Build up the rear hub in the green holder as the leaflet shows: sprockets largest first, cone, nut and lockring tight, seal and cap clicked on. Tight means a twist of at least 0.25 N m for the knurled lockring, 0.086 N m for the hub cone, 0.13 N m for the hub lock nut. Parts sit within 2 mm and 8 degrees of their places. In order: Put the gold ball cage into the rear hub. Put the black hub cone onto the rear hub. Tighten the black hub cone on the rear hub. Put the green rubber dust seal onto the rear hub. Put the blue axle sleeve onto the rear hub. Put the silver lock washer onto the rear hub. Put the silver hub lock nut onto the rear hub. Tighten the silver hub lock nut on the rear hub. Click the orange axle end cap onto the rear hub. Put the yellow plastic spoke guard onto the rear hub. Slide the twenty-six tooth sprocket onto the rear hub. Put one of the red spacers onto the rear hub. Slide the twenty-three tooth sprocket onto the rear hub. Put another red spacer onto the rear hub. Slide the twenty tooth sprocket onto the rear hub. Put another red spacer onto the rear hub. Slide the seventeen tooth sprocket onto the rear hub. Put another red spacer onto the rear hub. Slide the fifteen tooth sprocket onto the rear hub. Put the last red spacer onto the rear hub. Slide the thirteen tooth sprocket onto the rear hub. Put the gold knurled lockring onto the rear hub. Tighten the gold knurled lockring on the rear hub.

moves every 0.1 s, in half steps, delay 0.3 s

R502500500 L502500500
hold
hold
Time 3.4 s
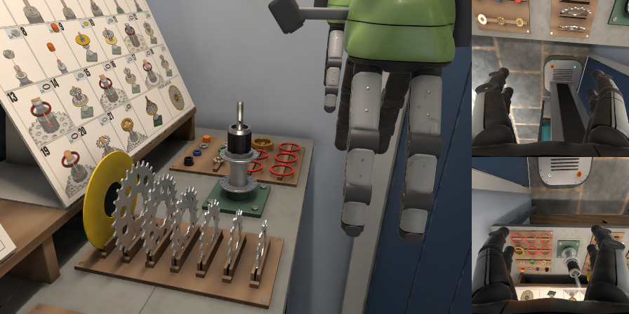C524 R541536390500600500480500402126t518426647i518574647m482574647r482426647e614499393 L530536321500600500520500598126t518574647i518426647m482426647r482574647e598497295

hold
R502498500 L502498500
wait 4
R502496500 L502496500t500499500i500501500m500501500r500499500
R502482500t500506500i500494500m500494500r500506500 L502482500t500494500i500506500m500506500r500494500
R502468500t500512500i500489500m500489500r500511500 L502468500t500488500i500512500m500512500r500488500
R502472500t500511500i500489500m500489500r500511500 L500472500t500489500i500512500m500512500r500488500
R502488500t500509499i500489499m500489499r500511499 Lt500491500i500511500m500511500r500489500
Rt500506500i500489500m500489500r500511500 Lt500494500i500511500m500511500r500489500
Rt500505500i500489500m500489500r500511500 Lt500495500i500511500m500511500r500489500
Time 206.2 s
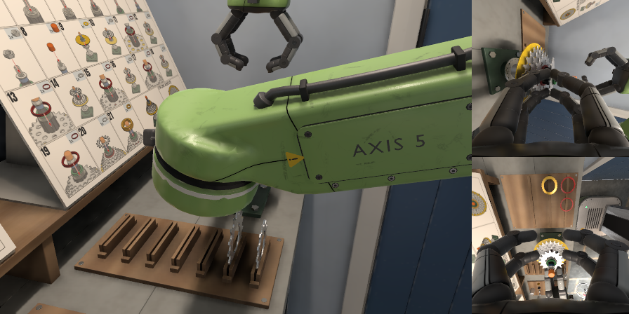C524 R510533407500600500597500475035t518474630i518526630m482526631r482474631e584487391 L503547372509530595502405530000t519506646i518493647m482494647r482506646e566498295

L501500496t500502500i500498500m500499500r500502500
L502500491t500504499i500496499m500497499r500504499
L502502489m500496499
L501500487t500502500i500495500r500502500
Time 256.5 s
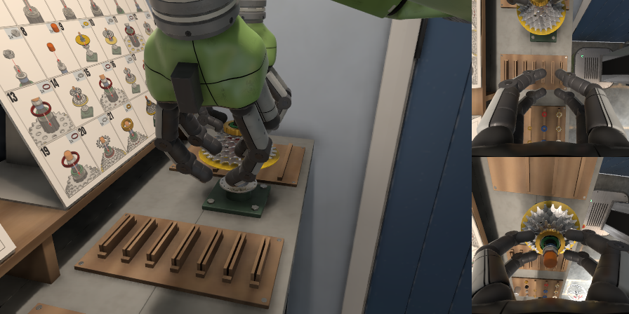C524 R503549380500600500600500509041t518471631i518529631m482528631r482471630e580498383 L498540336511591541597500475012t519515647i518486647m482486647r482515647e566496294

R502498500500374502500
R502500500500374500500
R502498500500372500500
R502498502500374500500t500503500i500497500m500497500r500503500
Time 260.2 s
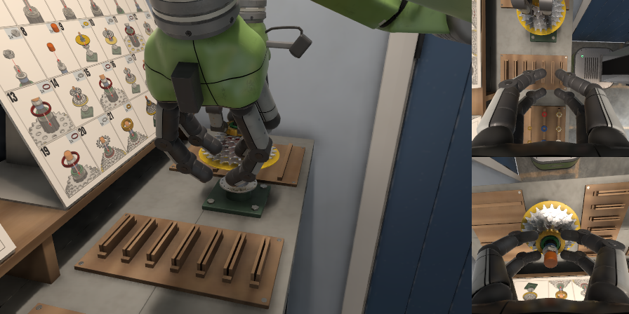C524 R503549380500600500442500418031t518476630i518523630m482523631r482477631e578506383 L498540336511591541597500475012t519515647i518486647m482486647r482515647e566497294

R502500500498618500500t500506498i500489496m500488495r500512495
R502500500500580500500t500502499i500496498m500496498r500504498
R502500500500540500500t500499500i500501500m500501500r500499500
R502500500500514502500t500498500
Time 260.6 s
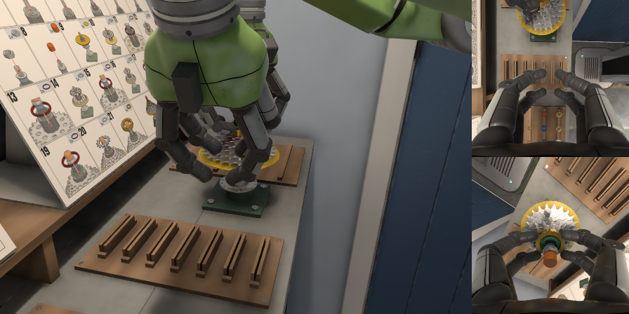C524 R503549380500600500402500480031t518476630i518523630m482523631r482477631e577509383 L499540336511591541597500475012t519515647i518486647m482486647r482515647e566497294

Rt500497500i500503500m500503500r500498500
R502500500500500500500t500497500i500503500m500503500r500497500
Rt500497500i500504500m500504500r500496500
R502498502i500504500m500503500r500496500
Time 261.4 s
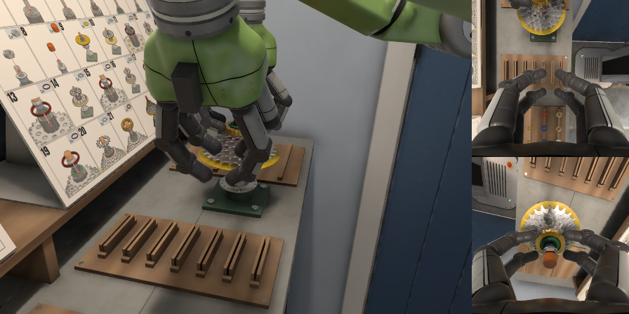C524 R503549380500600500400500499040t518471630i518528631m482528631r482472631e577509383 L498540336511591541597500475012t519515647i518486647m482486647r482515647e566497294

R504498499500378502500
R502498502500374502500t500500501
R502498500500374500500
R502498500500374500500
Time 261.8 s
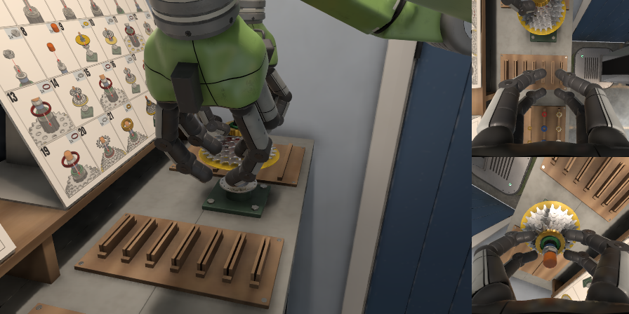C524 R503549380500600500415500447041t518471630i518529631m482528631r482472631e577508383 L498540336511591541597500475012t519515647i518486647m482486647r482515647e566497294

R504498499500374500500
R502498502500374500500
R502498502500374500500
R502498500500374502500
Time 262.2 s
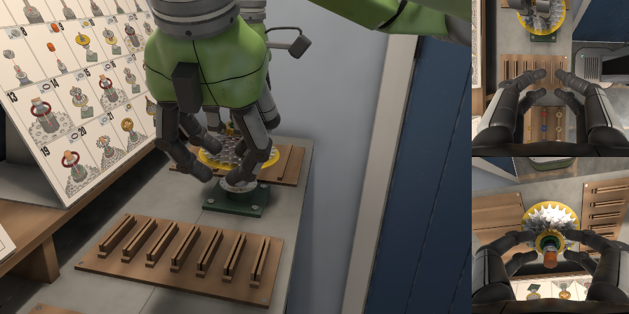C524 R503549380500600500500500400041t518471631i518529631m482528631r482472631e578505383 L498540336511591541597500475012t519515647i518486647m482486647r482515647e566497294

R502498500500374502500
R502498500502372502500
R502500500502372500500
R502500500500374500500
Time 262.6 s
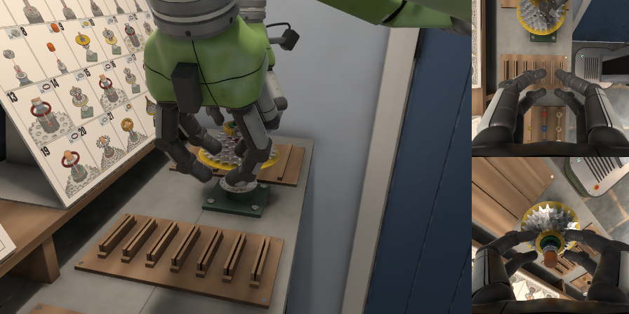C524 R503549380500600500570500428041t518471631i518529631m482528631r482472631e579502383 L498540336511591541597500475012t519515647i518486647m482486647r482515647e566497294

R502498500500374500500
R502498502500374500500
R502498502500374502500
R504500501500374500500
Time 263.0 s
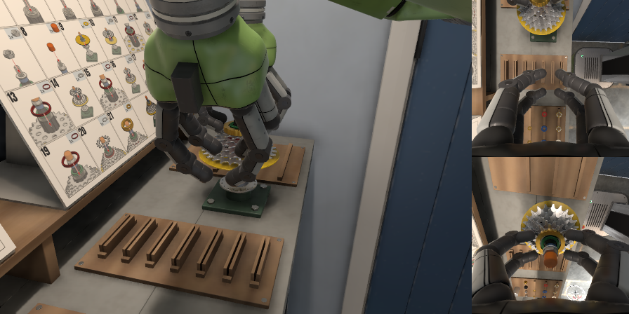C524 R503549380500600500599500510041t518471631i518529631m482528631r482472631e579499383 L498540336511591541597500475012t519515647i518486647m482486647r482515647e566497294

R502498500500374500500
R502498500500374500500
R502498500500374500500
R502498500500374502500t500503500i500497500m500497500r500503500
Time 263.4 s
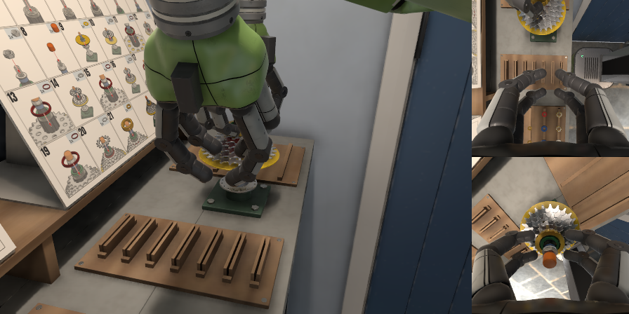C524 R503549380500600500545500589041t518471631i518529631m482528631r482472631e580495383 L499540336511591541597500475012t519515647i518486647m482486647r482515647e566497294

R502498500500372502500t500505500i500495500m500495500r500505500
R502500502500382500500m500495500r500505500
R502498500500424500500t500503500i500495500m500495500r500505500
R502498500500470500500t500502500i500495500m500495500r500505500
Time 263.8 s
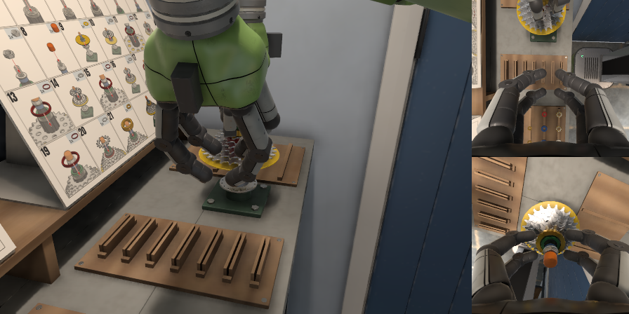C524 R503549380500600500469500595037t518474631i518526631m482526631r482474631e581492383 L498540336511591541597500475012t519515647i518486647m482486647r482515647e566497294

Rt500498500i500499500m500499500r500501500
Rt500501498i500495498m500494497r500505498
R502500500t500504497i500490495m500489495r500510495
Rt500508495i500485492m500484492r500515492
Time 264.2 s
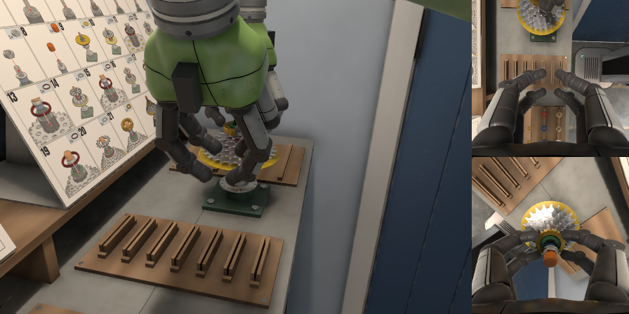C524 R503549380500600500439500579031t518475631i518523631m482523631r482477631e581491383 L498540336511591541597500475012t519515647i518486647m482486647r482515647e566497294

R502500500500508500500t500508496i500486493
R502500500500548500500
R502498500500594500500
R502500500500620500500
R502500500498626500500
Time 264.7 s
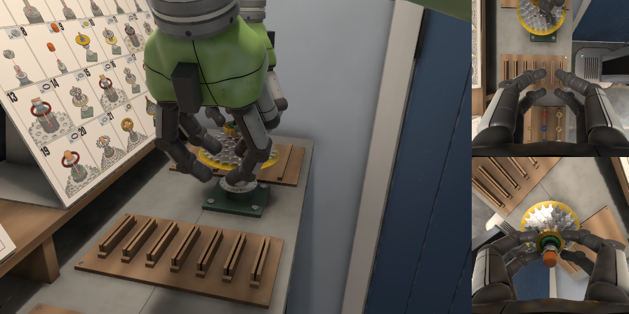C524 R503549380500600500449500586031t518476630i518523630m482523631r482477631e580491383 L499540336511591541597500475012t519515647i518486647m482486647r482515647e566497294

R502500500500626502500
R502500500500626500500
R502500500500624500500
R502500500500626500500
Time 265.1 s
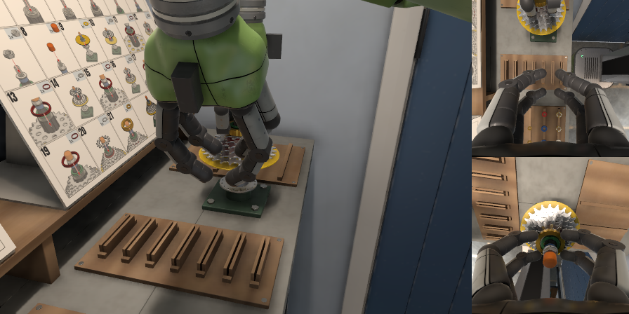C524 R503549380500600500533500595031t518476630i518523630m482523631r482477631e580495383 L499540336511591541597500475012t519515647i518486647m482486647r482515647e566497294

R502500500500626500500
R502500500500626500500
R502500500500624500500
R502500500500624500500
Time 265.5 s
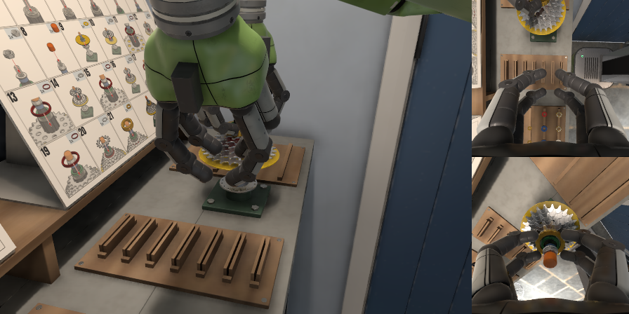C524 R503549380500600500597500524031t518476630i518523630m482523631r482477631e579499383 L499540336511591541597500475012t519515647i518486647m482486647r482515647e566497294

R502500500500626500500
R502500500500626500500
R502500500500626500500
R502500502500624500500
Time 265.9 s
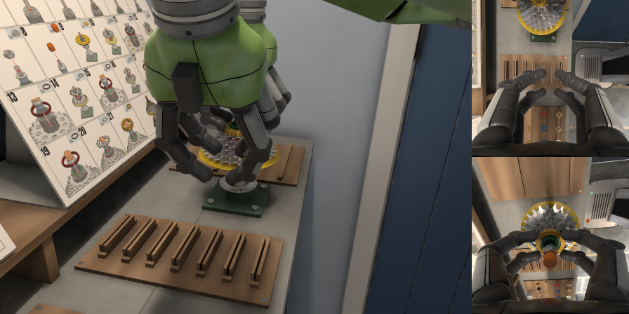C524 R503549380500600500580500440031t518476630i518523630m482523631r482477631e579502383 L499540336511591541597500475012t519515647i518486647m482486647r482515647e566497294

R502500502500626500500
R502500502500626500500
R502500500500624500500
R502500500500624500500
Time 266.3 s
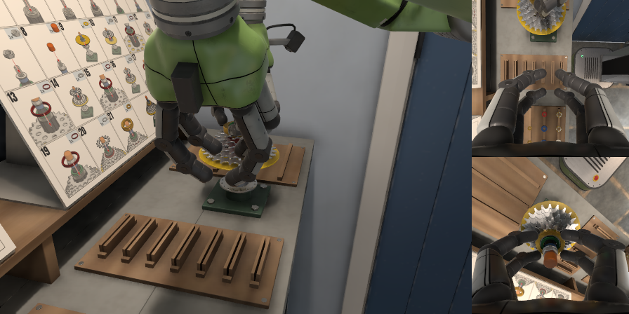C524 R503549380500600500516500401031t518476630i518523630m482523631r482477631e578505383 L498540336511591541597500475012t519515647i518486647m482486647r482515647e566497294

R502500502498624500500
R502500502498626500500
R502500500500626500500
R502500500500618500500t500506497i500489495m500488495r500511495
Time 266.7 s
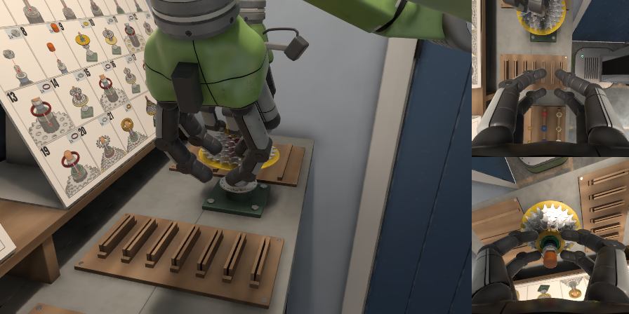C524 R503549380500600499426500432031t518476630i518523630m482523631r482477631e577508383 L499540336511591541597500475012t519515647i518486647m482486647r482515647e566497294

R502500500500582500500t500502499i500496498m500496498r500504498
R504500499500542500500t500499500i500501500m500501500r500499500
R504500499500514500500i500502500
Rt500497500i500503500m500503500r500498500
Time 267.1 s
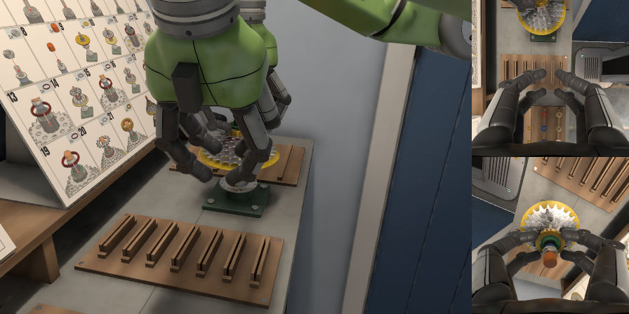C524 R503549380500600500400500493031t518476630i518523630m482523631r482477631e577510383 L499540336511591541597500475012t519515647i518486647m482486647r482515647e566497294

Rt500497500i500503500m500503500r500497500
R502498502t500496500i500504500m500505500r500496500
hold
Rr500497500
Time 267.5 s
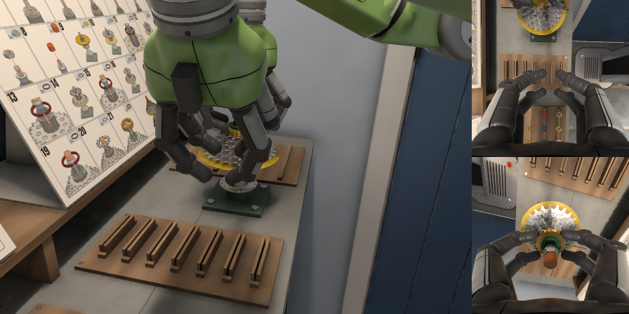C524 R503549380500600500400500499036t518473630i518525630m482526631r482475631e577511383 L498540336511591541597500475012t519515647i518486647m482486647r482515647e566497294

R502498500500492500500m500501500
R502498500500450500500i500501500
R502498500500404500500
R502498500500378502500t500501501
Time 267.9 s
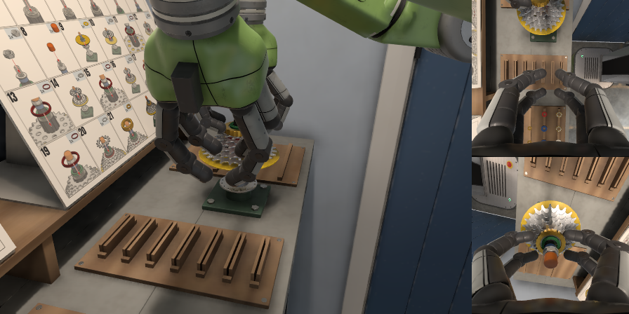C524 R503549380500600500400500494041t518471630i518528630m482529631r482472631e577510383 L498540336511591541597500475012t519515647i518486647m482486647r482515647e566497294

R502498500500374502500
R502498500500374500500
R502498502502374500500
R502498502502374500500
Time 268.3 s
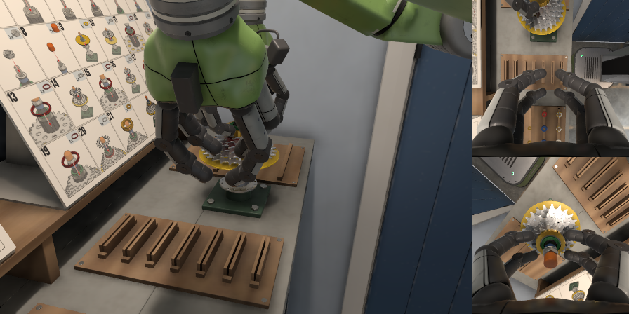C524 R503549380500600500438500422041t518471631i518528630m482529631r482472631e578509383 L499540336511591541597500475012t519515647i518486647m482486647r482515647e566497294

R502498500500374500500
R502498500500374500500
R502498500500374500500
R502500500500374500500
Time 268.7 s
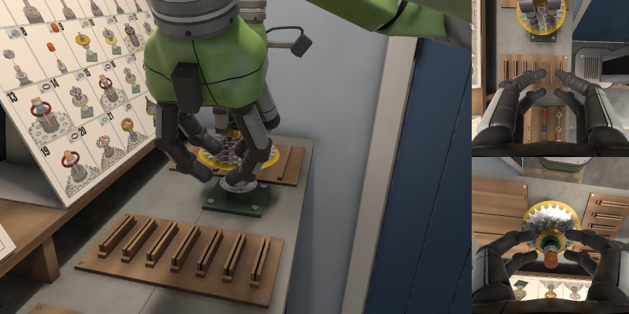C524 R503549380500600500511500401041t518472631i518529630m482529631r482472631e578506383 L498540336511591541597500475012t519515647i518486647m482486647r482515647e566497294

R502498500500374500500
R502498502500372502500
R502498502500372502500
R502500500500374500500
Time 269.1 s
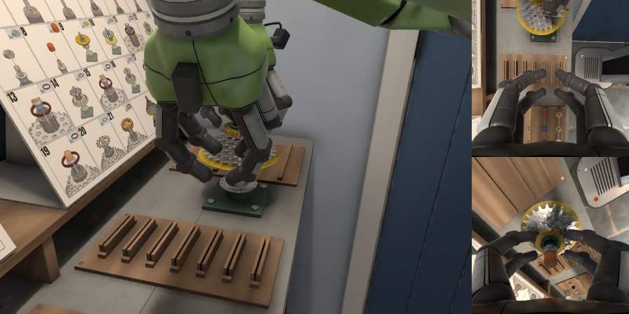C524 R503549380500600500584500446041t518472631i518529630m482529631r482472631e578503383 L499540336511591541597500475012t519515647i518486647m482486647r482515647e566497294

R502498500502374500500
R502498500500374500500
R504500499500374500500
R502498502500374502500
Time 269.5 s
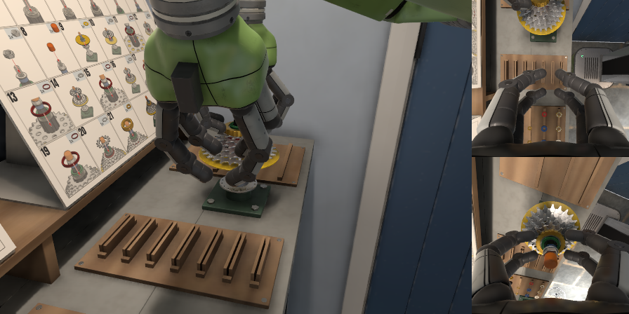C524 R503549380500600500590500543041t518472631i518529630m482529631r482472631e579500383 L498540336511591541597500475012t519515647i518486647m482486647r482515647e566497294

R502498500500374502500
R502498502500374500500
R502500500500374500500t500503500i500497500m500497500r500503500
R502500502500374500500t500508500i500492500m500491500r500508500
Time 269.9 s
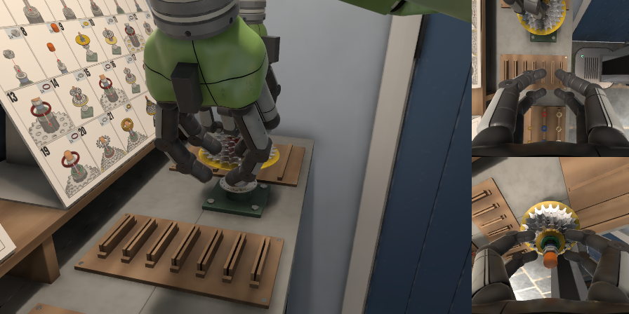C524 R503549380500600500524500597041t518472631i518529630m482529631r482472631e580497383 L499540336511591541597500475012t519515647i518486647m482486647r482515647e566497294

R502498500500380500500t500512500i500488500m500488500r500512500
R502498500500422500500i500489500m500489500r500511500
Rt500499498i500499499m500497498r500502498
R502502502500496500500t500503495i500492494m500490493r500509494
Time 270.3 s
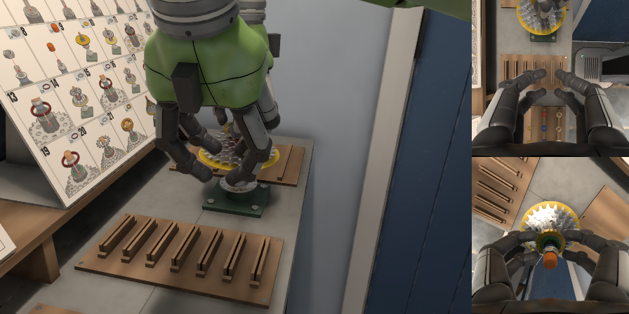C524 R503549380500600500450500587030t518477632i518522631m482524631r482477631e580493383 L498540336511591541597500475012t519515647i518486647m482486647r482515647e566497294

Rt500507493i500485490m500483489r500515490
Rr500517491
Ri500486493m500484492
hold
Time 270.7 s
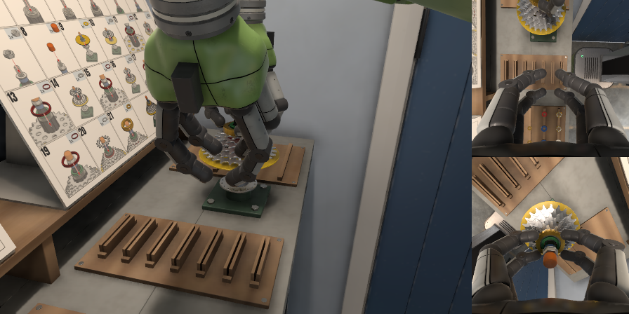C524 R503549380500600500439500579030t518476630i518522630m482523631r482476631e580492383 L498541336511591541597500475012t519515647i518486647m482486647r482515647e566497294

hold
R504498499500550500500
R504498499500600500500
R504498499500626502500
R504498499500626502500
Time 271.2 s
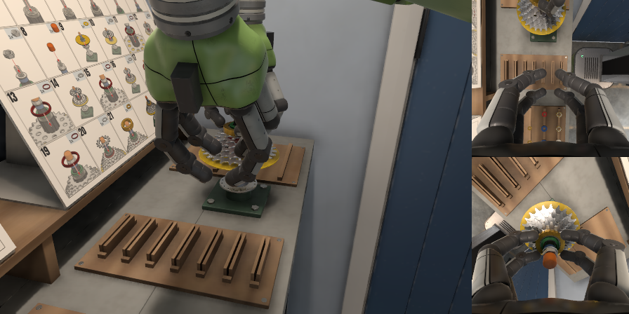C524 R503549380500600500457500590030t518476630i518522630m482523631r482477631e580493383 L498540336511591541597500475012t519515647i518486647m482486647r482515647e566497294

R504498499498626502500
R502498500498626500500
R502498500500628500500
R502498500500628500500
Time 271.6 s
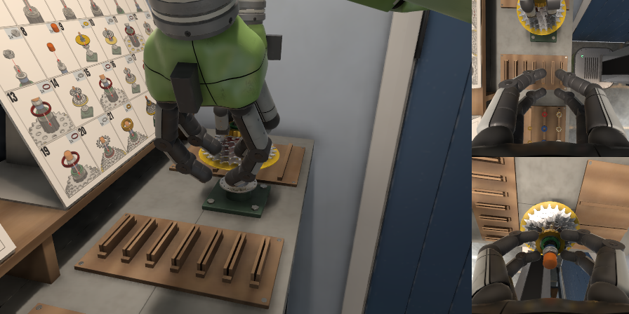C524 R503549380500600500532500595030t518476630i518522630m482523631r482477631e580497383 L498540336511591541597500475012t519515647i518486647m482486647r482515647e566497294

R502498500500626500500
R502498500500626500500
R502498500500626500500
R502498500500628500500
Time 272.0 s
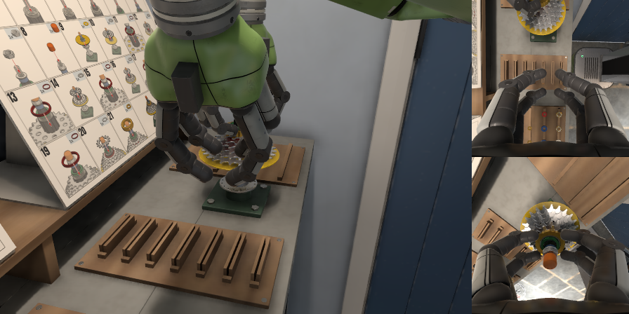C524 R503549380500600500597500523030t518476630i518522630m482523631r482477631e579500383 L499540336511591541597500475012t519515647i518486647m482486647r482515647e566497294

R502496500500626500500
R502496500500626500500
R502496500500626500500
R502496500500628500500
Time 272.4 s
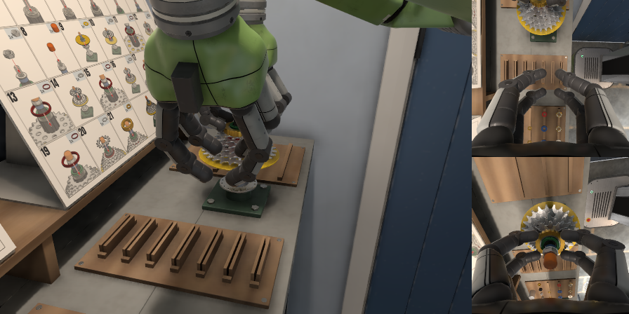C524 R503549380500600500579500439030t518476630i518522630m482523631r482477631e579504383 L498540336511591541597500475012t519515647i518486647m482486647r482515647e566497294

R500496500500628500500
R500496500500626500500
R500496500500626502500
R502496502500626500500
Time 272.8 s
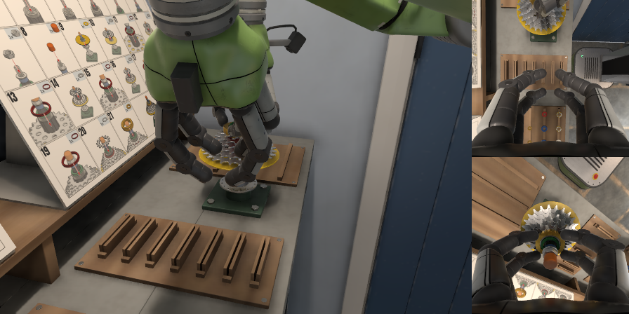C524 R503549380500600500501500400030t518476630i518522630m482523631r482477631e578507383 L499540336511591541597500475012t519515647i518486647m482486647r482515647e566497294

R502496502498628500500
R502496502498628500500
R502496502500628500500
R502496502500620500500
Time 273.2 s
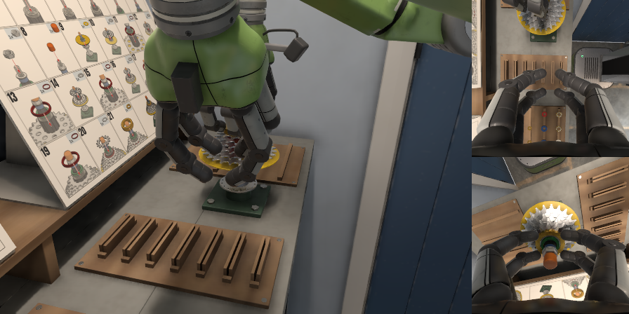C524 R503549380500600500431500427030t518476630i518522630m482523631r482477631e577509383 L498540336511591541597500475012t519515647i518486647m482486647r482515647e566497294

R502496500500580500500
hold
R502496500500508500500
hold
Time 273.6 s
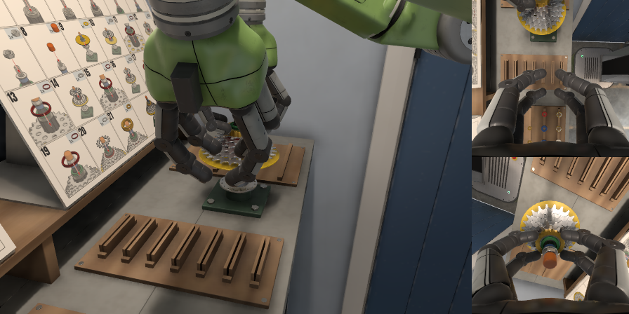C524 R503549380500600500400500495030t518476630i518522630m482522630r482477631e576511383 L498540336511591541597500475012t519515647i518486647m482486647r482515647e566497294

Rt500506497i500488494m500488494r500513493
Rt500502499i500496498m500496498r500505498
R502494502t500499500i500501500m500501500r500499500
Rt500498500
Rt500497500i500502500m500503500r500497500
R504498499t500497500i500503500m500504500r500497500
Rt500496500i500505500m500506500r500495500
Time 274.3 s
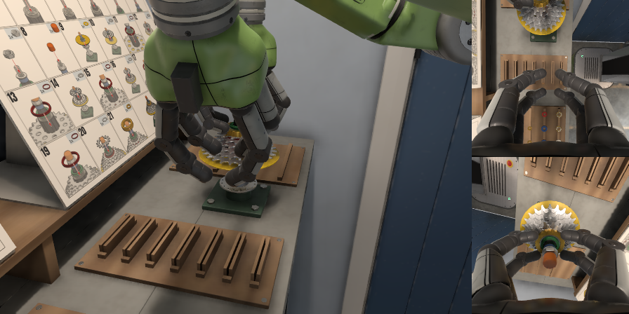C524 R503549380500600500400500498032t518475631i518523630m482523630r482476631e576511383 L498540336511591541597500475012t519515647i518486647m482486647r482515647e566497294

Ri500505500
Rt500499500
Rm500501500
hold
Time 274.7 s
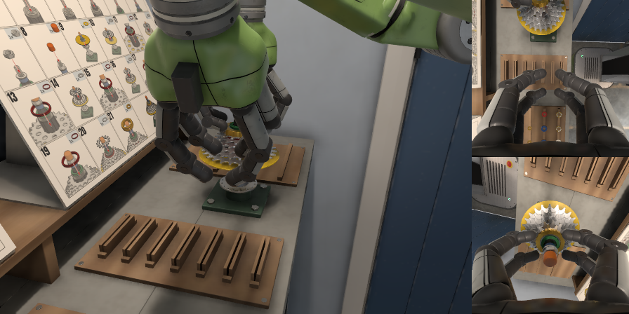C524 R503549380500600500400500498039t518471631i518526630m482527631r482473631e576511383 L499540336511591541597500475012t519515647i518486647m482486647r482515647e566497294

R502494500
R502468500
R502442502
R506434507500498500500
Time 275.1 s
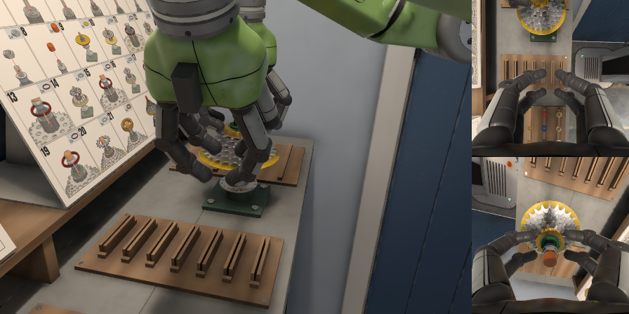C524 R503548380500600500400500499042t518471631i518529630m482529631r482471631e576511383 L498540336511591541597500475012t519515647i518486647m482486647r482515647e566497294

R507446513500490500500t500503500i500497500m500497500r500503500
R507464515500464500500i500497499m500497499r500503498
R506480517500436500500t500506498i500492497m500492497r500509497
R507488523500412500500t500500499i500499500m500499500r500502500
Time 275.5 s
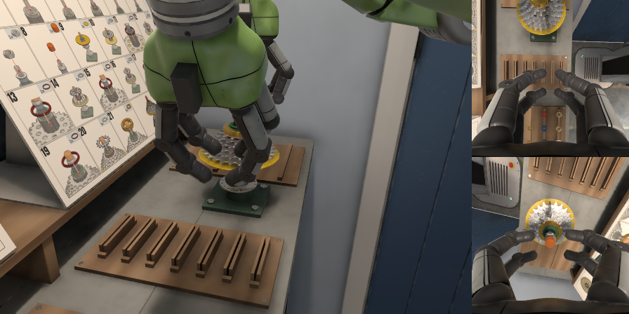C524 R504537381500600500400500496041t518472631i518529630m482529631r482471631e576503383 L498540336511591541597500475012t519515647i518486647m482486647r482515647e566497294

R508490529500398500500t500503499i500495499m500494499r500506499
R511492532502392500500t500498502i500502502m500502502r500497502
R511496532502390500500t500499501m500502501
R511496532500388500500
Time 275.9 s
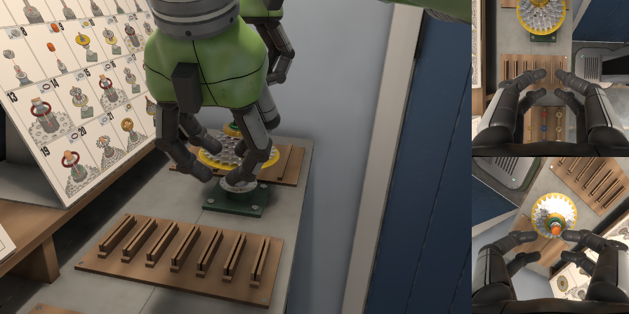C524 R505534387500600500424499435032t518476629i518524629m482523629r482477629e577498385 L498540336511591541597500475012t519515647i518486647m482486647r482515647e566497294

R511496534500390500500
R511496534500390500500
R511496534502390500500
R512496536502388502500
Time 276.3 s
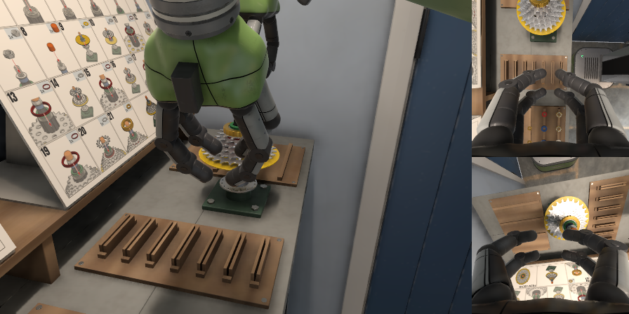C524 R507533392500600499482499402035t518474630i518525631m482526630r482474631e580494387 L499540336511591541597500475012t519515647i518486647m482486647r482515647e566497294

R512496538500388502500
R512496536500388500500
R509496535502394500500
R508496529502410500500
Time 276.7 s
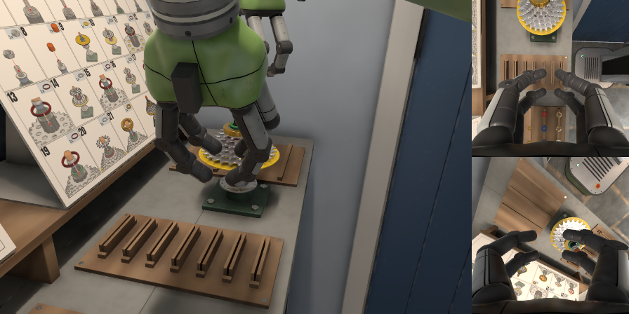C524 R508533400499600499557500418036t518474630i518526631m482526630r482474631e583490389 L498540336511591541597500475012t519515647i518486647m482486647r482515647e566497294

R509498523502428500500
R507498513500460500500
R503498504500484502500
R502498500
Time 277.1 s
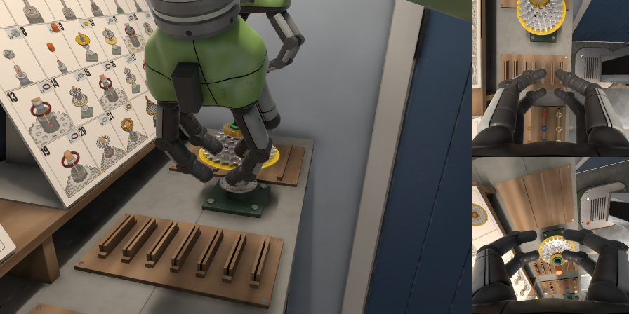C524 R510532406500600500595500469036t518474630i518526631m482526630r482474631e584486391 L499540336511591541597500475012t519515647i518486647m482486647r482515647e566497294

hold
R502498500500502500500
hold
hold
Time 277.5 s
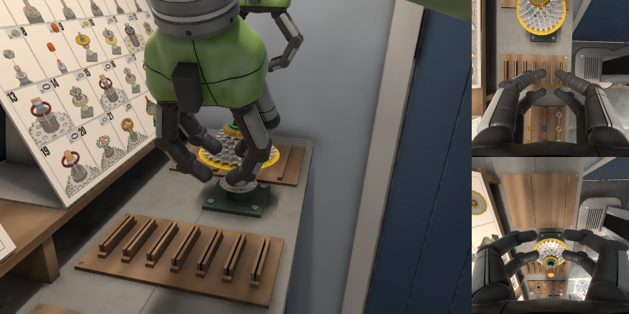C524 R510532407499600500597501476036t518474630i518526631m482526630r482474631e585486391 L499540336511591541597500475012t519515647i518486647m482486647r482515647e566497294

hold
hold
hold
hold
